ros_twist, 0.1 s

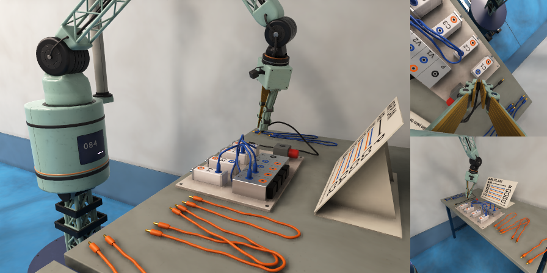R 732 308 940, -19 20 -96, -62 73 28, 11. Base. Camera 1077 -735 1208, -48 83 -29, 87 50 0

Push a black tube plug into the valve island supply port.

twist: {linear: {x: 0.063, y: -0.056, z: 0.015}, angular: {x: 0.30, y: -0.47, z: 0.35}}
gripper: {position: 0.000}
cmd_vel: {linear: {x: 0.000, y: 0.000}, angular: {z: 0.00}}
